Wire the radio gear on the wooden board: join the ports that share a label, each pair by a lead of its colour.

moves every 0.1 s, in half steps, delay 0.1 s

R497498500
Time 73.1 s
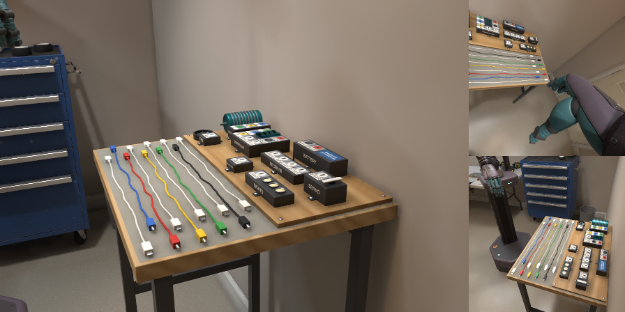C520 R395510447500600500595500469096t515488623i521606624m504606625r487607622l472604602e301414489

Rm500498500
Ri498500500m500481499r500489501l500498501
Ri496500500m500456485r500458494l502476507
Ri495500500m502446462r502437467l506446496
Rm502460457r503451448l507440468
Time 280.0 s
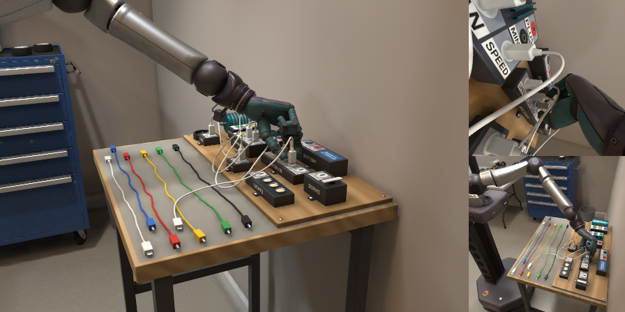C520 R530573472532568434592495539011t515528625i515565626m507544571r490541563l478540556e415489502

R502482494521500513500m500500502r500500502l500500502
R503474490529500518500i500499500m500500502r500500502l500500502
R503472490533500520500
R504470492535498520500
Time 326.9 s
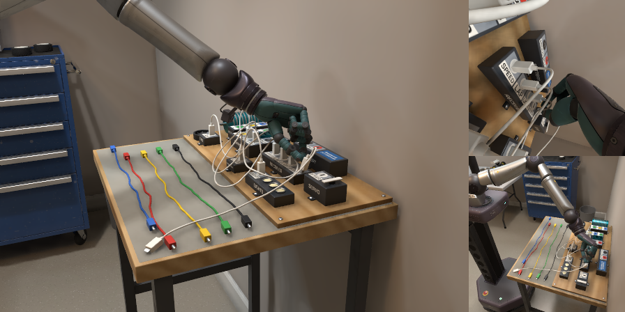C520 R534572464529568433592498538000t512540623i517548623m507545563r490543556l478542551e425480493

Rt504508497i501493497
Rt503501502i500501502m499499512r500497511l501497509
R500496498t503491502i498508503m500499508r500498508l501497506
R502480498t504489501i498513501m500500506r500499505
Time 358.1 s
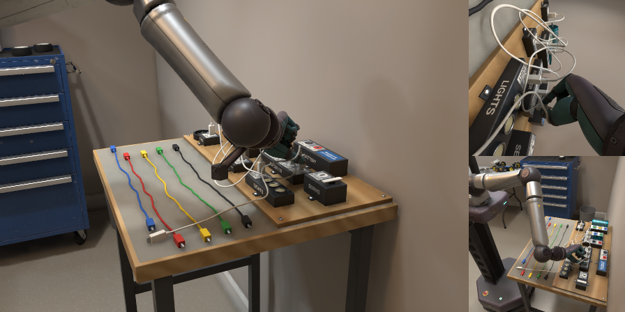C520 R532572461571563531473484595000t513536624i516556626m507545563r490543555l478542551e452485459

Rt504520493i504479491
Rt505523491i505476489
Rt505524490i505475488
R498498498
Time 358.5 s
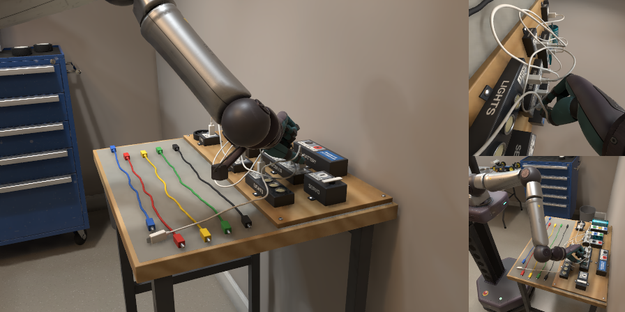C520 R532572461571563531473484595000t513537624i516555626m507545563r490543555l478542551e452485459

hold
R496500498i505475489
Rt504518494i503482493
Rt503512497i502487496
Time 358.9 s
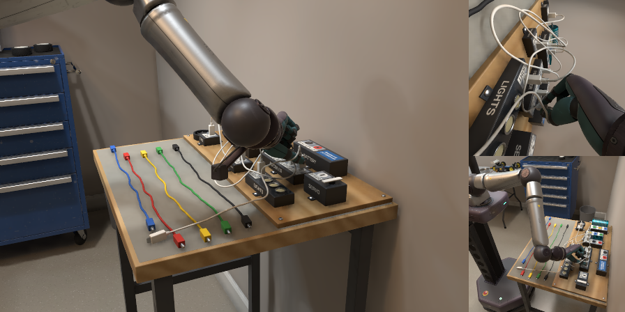C520 R532572461571563531473484595000t513537624i516555626m507545563r490543555l478542551e451485460

R498500498
hold
Rt504515495i503483494
Rt504518494i503481493
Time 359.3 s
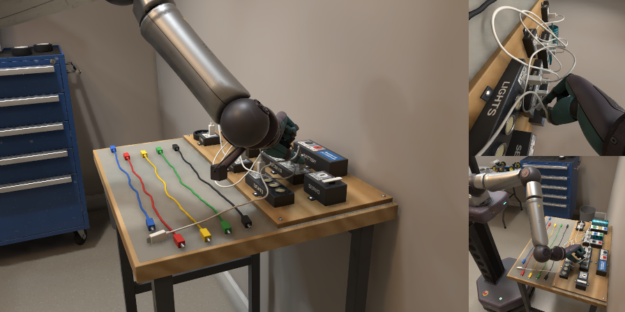C520 R531572461571563531473484595000t512537625i516556627m507545563r490543555l478542551e451485460

Rt504520493i504479491
Rt505523491i505475489
R500498498t505525490i505473488
R500496498498500502500i505474488
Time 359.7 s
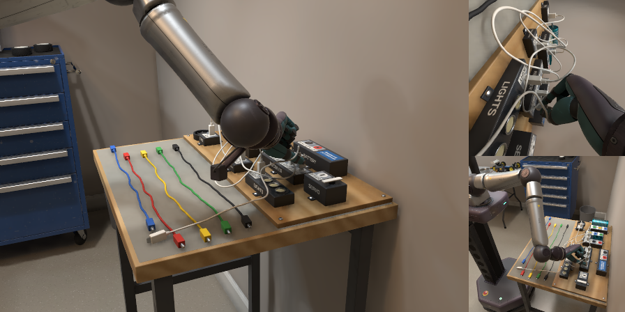C520 R531572461571563531473484595000t512537625i516555626m507545563r490543555l478542551e451485460

R502492500495500512500
R504490502489502523500t505522492i504477490
R504490502491502521500t504515495i503484494
Rt503513496i502486495
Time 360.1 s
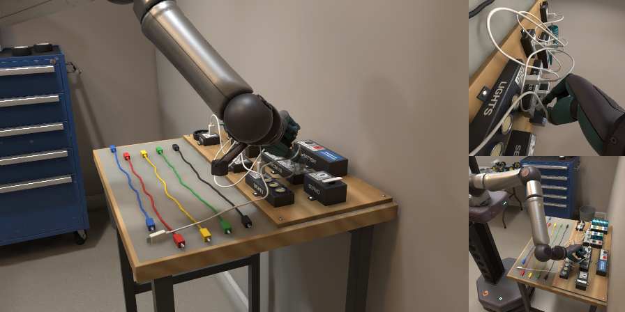C520 R532572461568567529473485595000t512537625i516555626m507545563r490543555l478542551e451484460

R500496498
Rt503513496
R500498498
hold
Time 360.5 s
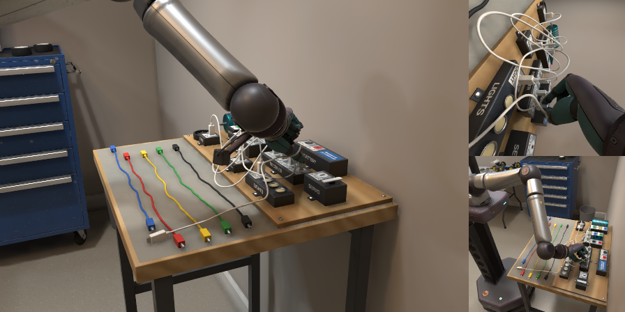C520 R532571461564572527475486596000t513536625i516556626m507545563r490543555l478542551e451483461

hold
hold
hold
R498500500
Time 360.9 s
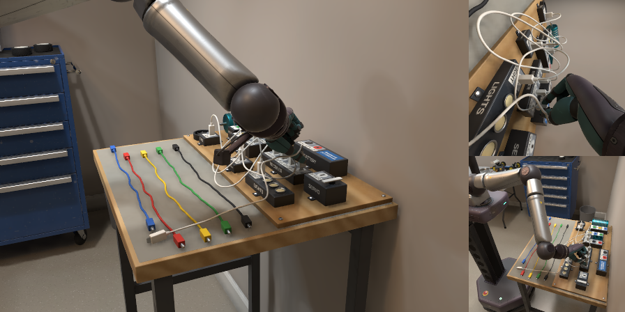C520 R532571461564572527475486596000t513536625i516555626m507545563r490543555l478542551e451483460

R498502500
R498504498
R498504498
hold
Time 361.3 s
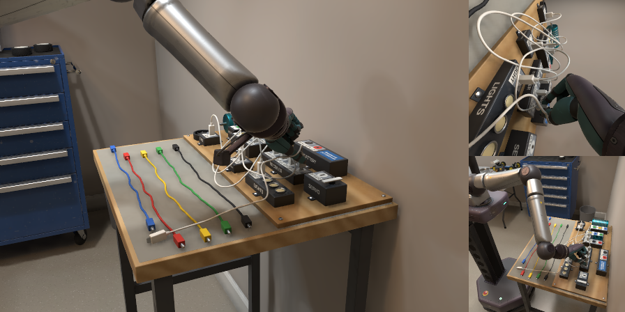C520 R532571461564572527475486596000t513536625i516555626m507545563r490543555l478542551e451484460

Rt504516495i503483494
Rt504518494i503481493
Rt504520493i504479492
Rt504523491i504477490
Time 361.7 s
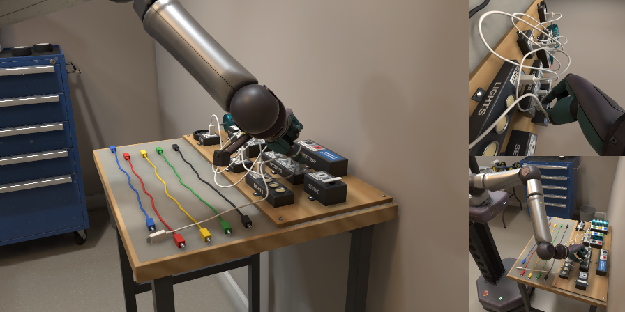C520 R532572461564571527475486596000t513536625i516555627m507545563r490543555l478542551e451484460

Rt505526490i505473488
R500498498
R500496498498500502500
R502494498496500508500
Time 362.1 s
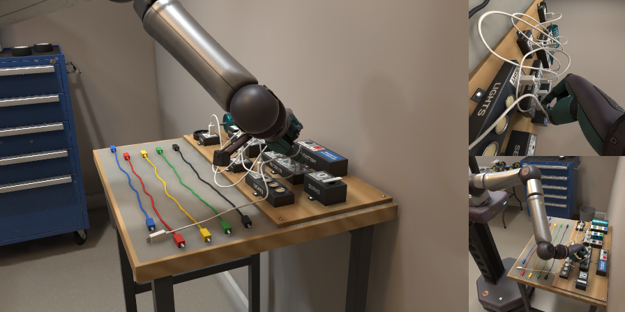C520 R532572461564571528475486596000t512537625i517555627m507545563r490543555l478542551e451484460

R502494498495500512500t505522492i504476490
R500494498495500512500t504516495i502483494
R500496498t504513496i502485495
Rt504514496
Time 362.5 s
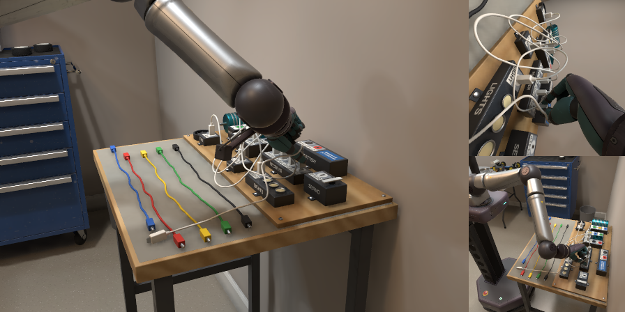C520 R532571461560575526476487596000t512537625i516555627m507545563r490543555l478542551e451483460

hold
hold
hold
R496500498
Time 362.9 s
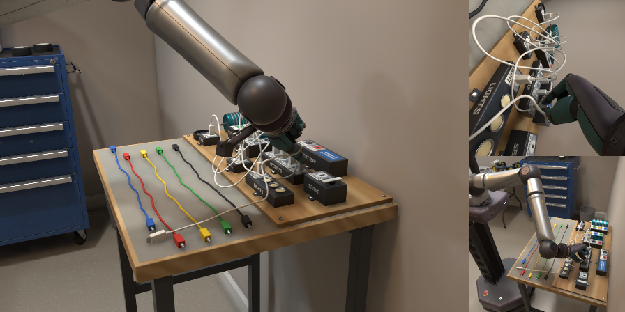C520 R532571461559577525476487596000t513536625i516555627m507545563r490543555l478542551e451483461

hold
R498502498
R498504498
hold
